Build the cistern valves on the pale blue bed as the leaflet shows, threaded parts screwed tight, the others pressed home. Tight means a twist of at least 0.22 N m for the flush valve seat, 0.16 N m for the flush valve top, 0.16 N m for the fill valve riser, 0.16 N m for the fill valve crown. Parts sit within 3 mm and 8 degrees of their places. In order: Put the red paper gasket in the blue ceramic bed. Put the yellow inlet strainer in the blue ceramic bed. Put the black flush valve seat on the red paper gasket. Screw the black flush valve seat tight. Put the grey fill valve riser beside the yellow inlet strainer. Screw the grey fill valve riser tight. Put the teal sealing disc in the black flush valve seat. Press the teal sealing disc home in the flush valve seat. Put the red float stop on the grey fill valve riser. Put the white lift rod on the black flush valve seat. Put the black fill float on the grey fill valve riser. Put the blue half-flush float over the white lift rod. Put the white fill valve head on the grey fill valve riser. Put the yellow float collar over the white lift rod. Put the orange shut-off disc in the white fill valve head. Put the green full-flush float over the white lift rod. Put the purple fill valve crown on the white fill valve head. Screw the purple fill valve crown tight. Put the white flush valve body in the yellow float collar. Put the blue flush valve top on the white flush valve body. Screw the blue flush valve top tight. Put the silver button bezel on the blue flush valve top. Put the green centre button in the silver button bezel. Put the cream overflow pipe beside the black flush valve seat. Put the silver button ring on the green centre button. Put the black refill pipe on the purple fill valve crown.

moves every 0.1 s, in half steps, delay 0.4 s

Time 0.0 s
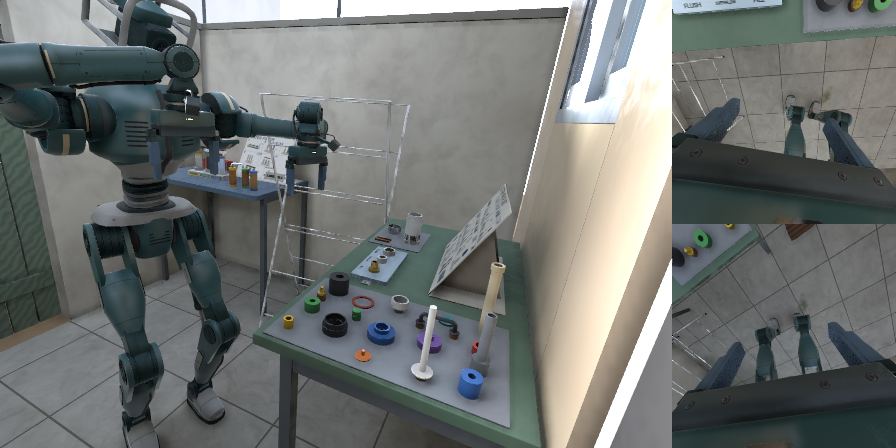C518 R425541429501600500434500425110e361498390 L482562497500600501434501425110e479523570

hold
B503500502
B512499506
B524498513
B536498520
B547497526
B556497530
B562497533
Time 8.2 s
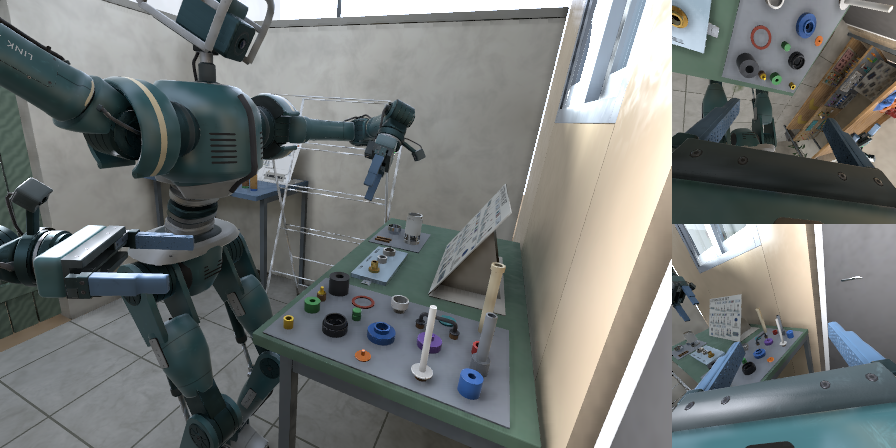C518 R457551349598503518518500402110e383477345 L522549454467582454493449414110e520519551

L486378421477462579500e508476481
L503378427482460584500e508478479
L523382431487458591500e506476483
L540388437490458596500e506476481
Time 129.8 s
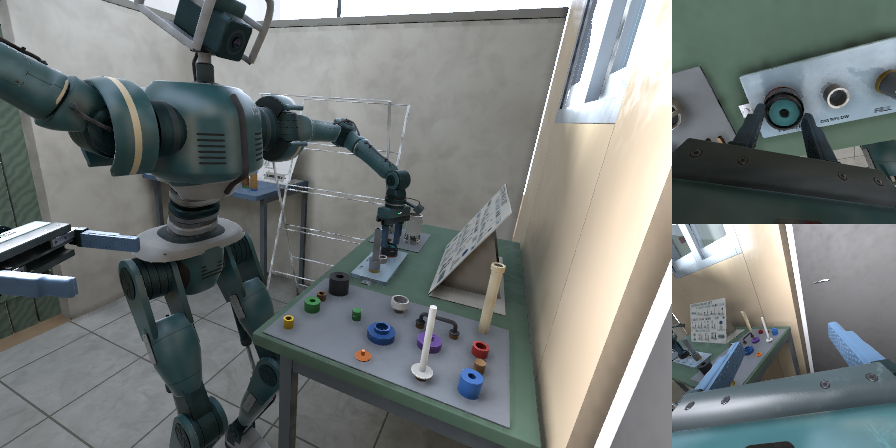C518 R438551344600503502502500400110e363477353 L550607520500600500422500437048e503521569

hold
hold
L500502500
L500506500
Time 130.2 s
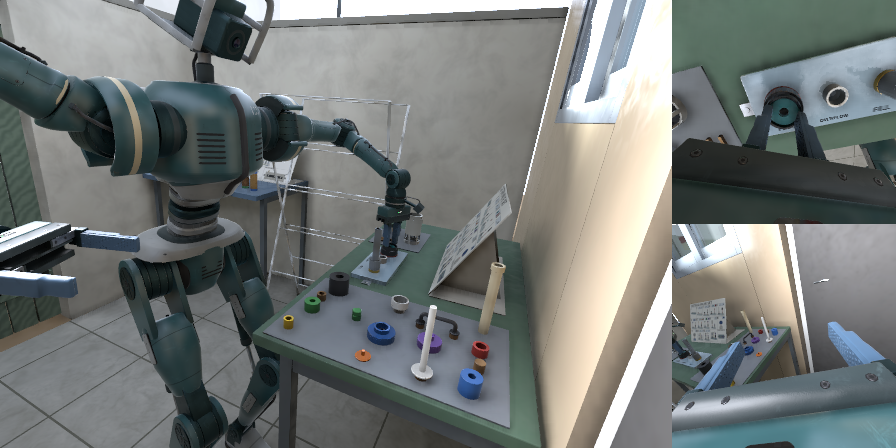C518 R438551344600503502502500400110e363477353 L550606520500600500422500437026e503522569

L500512500
L500514500
L500514500
hold
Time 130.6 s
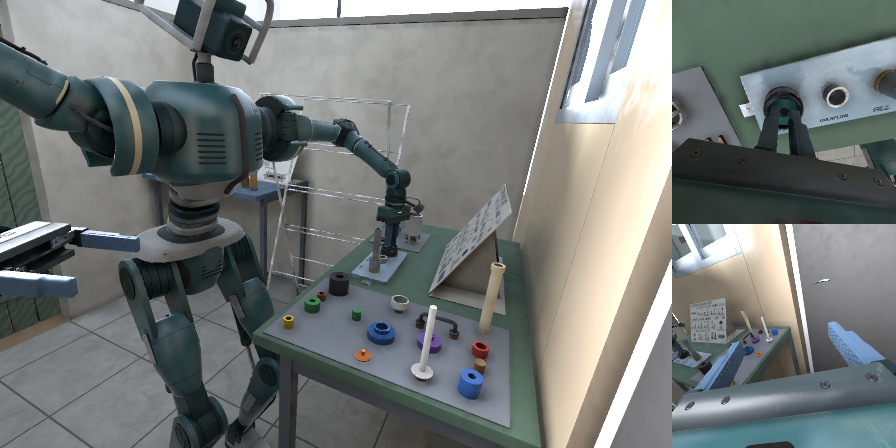C518 R438551344600503502502500400110e363477353 L550607520500600500422500437014e503522569

L500508500
hold
hold
L500488500
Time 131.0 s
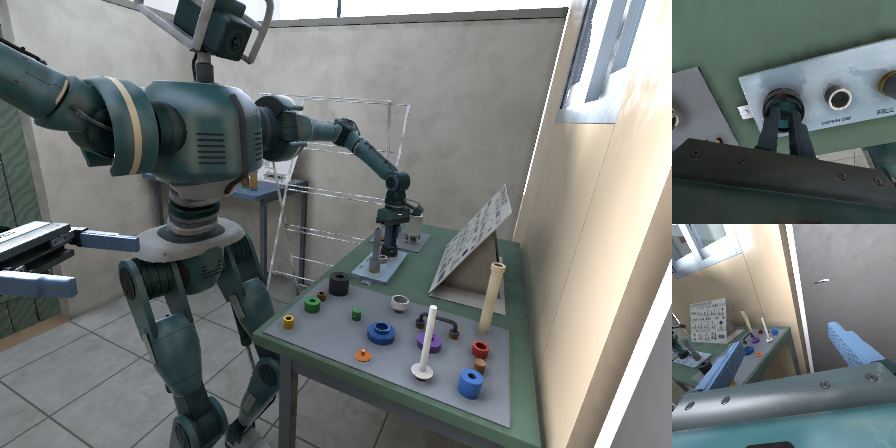C518 R438551344600503502502500400110e363477353 L550608520500600500422500437014e504521569

L500466500
L500442500
L498434502
L500456500
L500484500
hold
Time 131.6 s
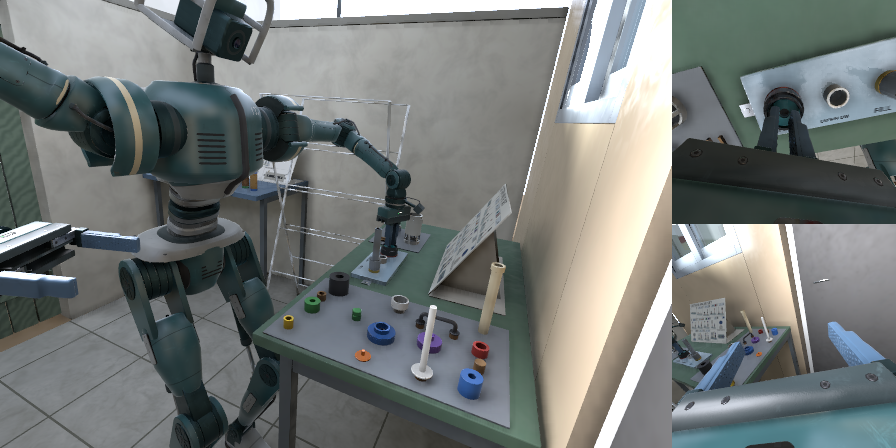C518 R438551344600503502502500400110e363477353 L551606520500600500422500437014e503522569

hold
B500500499
B500500492
B500500480
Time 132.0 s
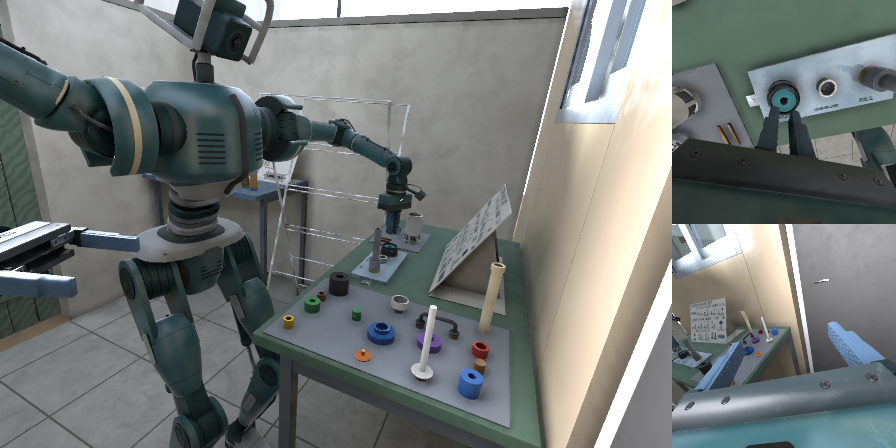C518 R438551344600503502502500400110e363477353 L550596520500600500422500437014e500522571

B500500465
B500500451
B500500440
B500500432
B500499426
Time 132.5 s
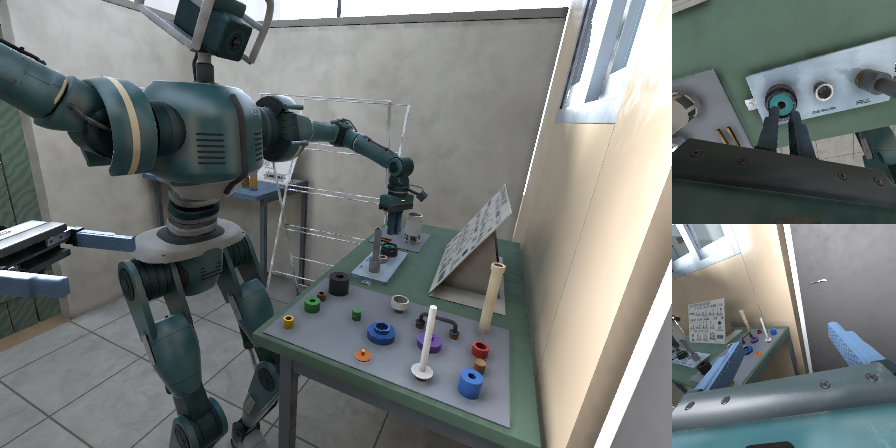C518 R435551343600503499499500400110e360477354 L552597516500600500421500439014e502522569

B500499424
B500500425
B500500430
B500500436
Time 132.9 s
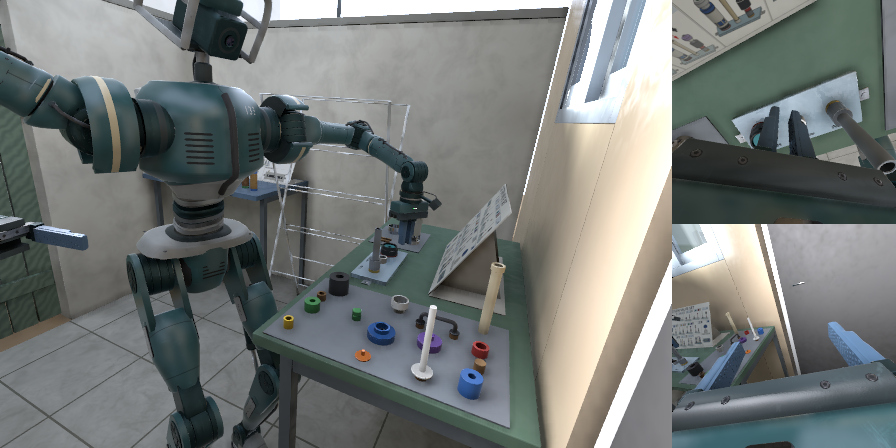C518 R415551342599503483483500401110e343477365 L559597494500600500412500453014e518522554

B500500446
B500500459
B500500473
B500500488
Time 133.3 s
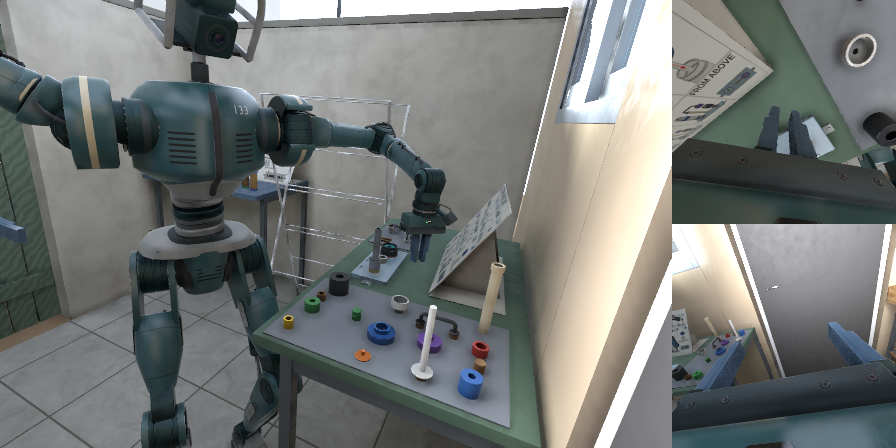C518 R389551346593503462462500407110e323477384 L562597463500600500404500473014e536522530

hold
hold
hold
hold
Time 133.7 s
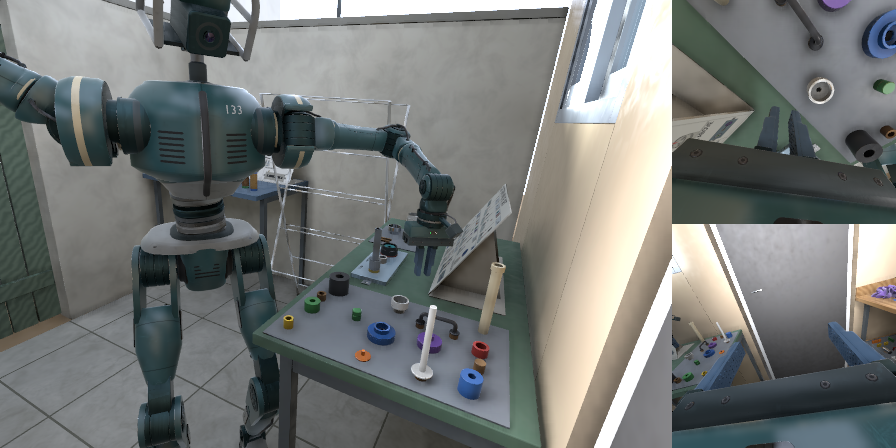C518 R374551351587503451451500413110e314477397 L560596445500600500401500485014e543522515

L510480482500498500500
L522458462500496500538
L533436442500492500500
L537426432500490500500
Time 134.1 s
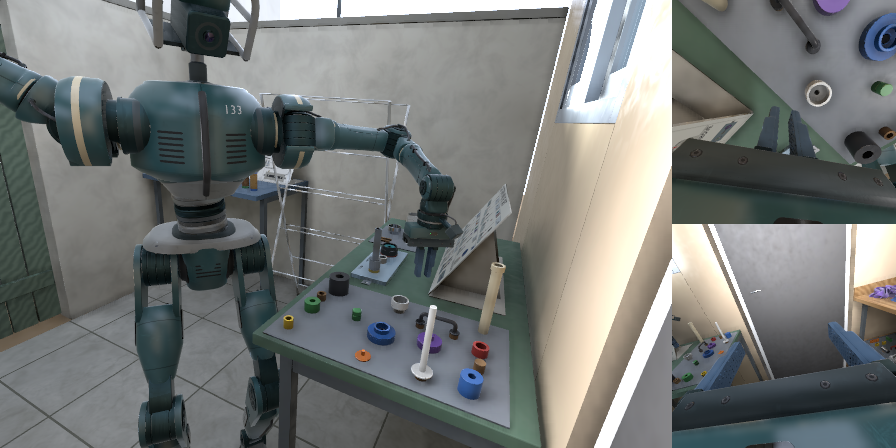C518 R374551351587503450450500413110e314477397 L560597444500600500401500486014e543522514

L540420427500492500500
L542422425500492500500
L546436420500490500500
L547456412500488500500e516462405
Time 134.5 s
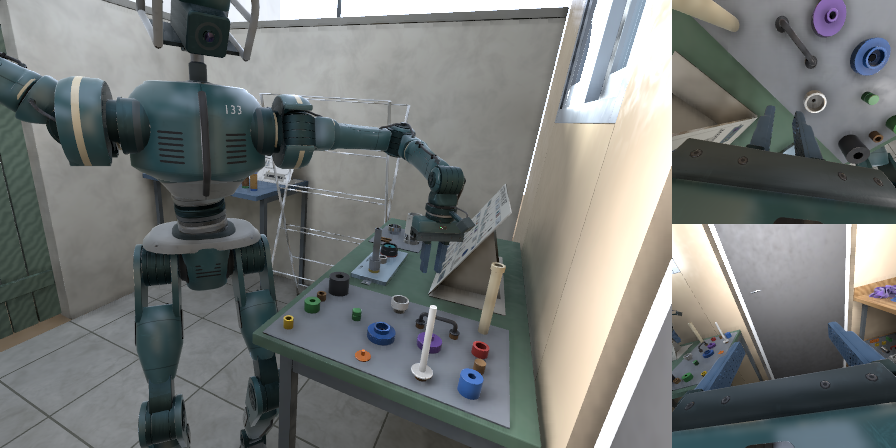C518 R374551351587503450450500413110e314477397 L564589437500600500402500483029e546520509

L548494410500488500500e511472398
L546530418500490500500e504488403
L533576442500492500500
L522602462
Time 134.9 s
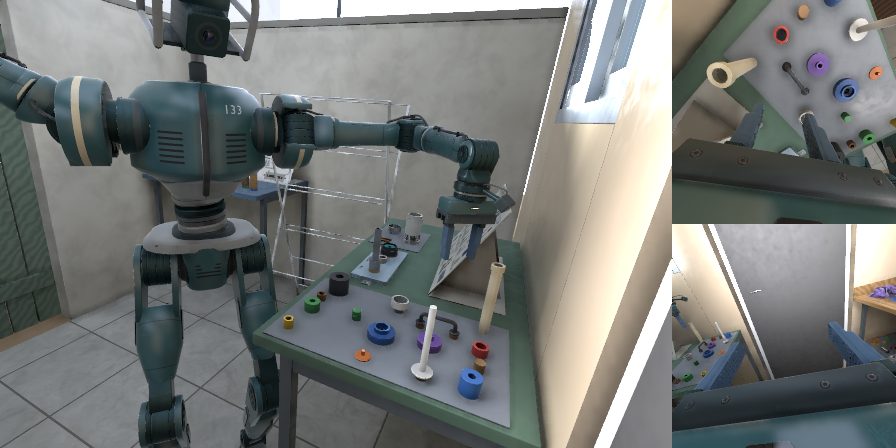C518 R374551351587503450450500413110e314477397 L573573421500600500403500476052e551514493

L512616480498496500500
L506616489
L503602496
L500578500
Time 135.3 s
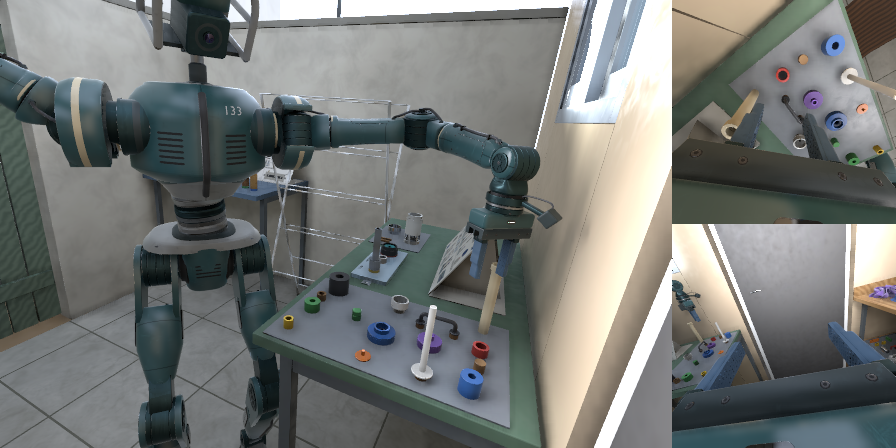C518 R373551351587503450450500413110e314477397 L582578405499600500405499469052e553512473

L500542502e499510487
Le499496496
L502500500
hold
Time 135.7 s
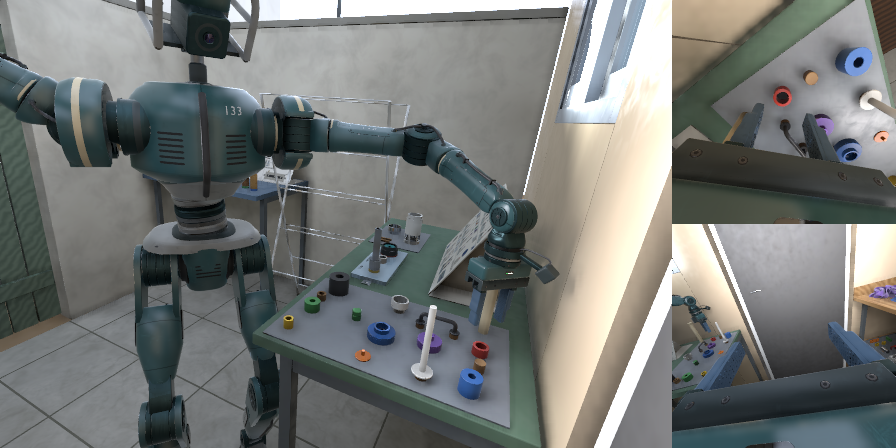C518 R374551351587503450450500413110e314477397 L584600402499600500406499467052e552520465

hold
L500518498
L500534498
L500540498
